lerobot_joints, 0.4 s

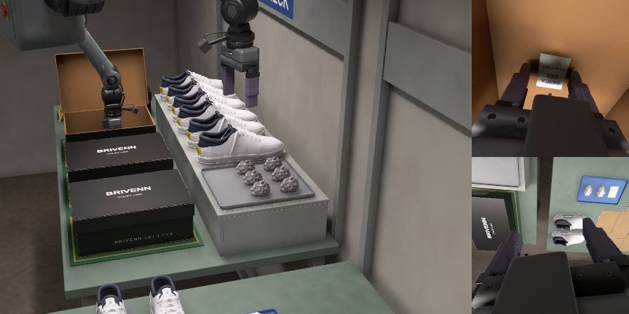R joints 2 117 -13 122 -66 17 122, 331 -490 522, 0 0 -100, 0 -100 0, 94. L joints 43 44 -109 45 -29 7 -93, 360 497 26, 0 0 -100, 26 97 0, 60. Torso joints 769. Base. Camera -410 -1692 1004, 47 78 -42, 85 -52 0
{"right_j1.pos": 1.7, "right_j2.pos": 117.1, "right_j3.pos": -13.5, "right_j4.pos": 121.7, "right_j5.pos": -65.9, "right_j6.pos": 17.1, "right_j7.pos": 121.7, "right_grip.pos": 100, "left_j1.pos": 42.9, "left_j2.pos": 43.8, "left_j3.pos": -109.2, "left_j4.pos": 45.4, "left_j5.pos": -28.5, "left_j6.pos": 6.6, "left_j7.pos": -93.1, "left_grip.pos": 63, "t1.pos": 769.1, "forward.pos": 0.0, "left.pos": 0.0, "turn_left.pos": 0.0}

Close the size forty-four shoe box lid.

{"right_j1.pos": 1.7, "right_j2.pos": 117.1, "right_j3.pos": -13.5, "right_j4.pos": 121.7, "right_j5.pos": -65.9, "right_j6.pos": 17.0, "right_j7.pos": 121.7, "right_grip.pos": 100, "left_j1.pos": 53.0, "left_j2.pos": 59.9, "left_j3.pos": -107.6, "left_j4.pos": 71.6, "left_j5.pos": -37.0, "left_j6.pos": -3.2, "left_j7.pos": -91.8, "left_grip.pos": 100, "t1.pos": 769.2, "forward.pos": 0.0, "left.pos": -0.1, "turn_left.pos": 0.0}
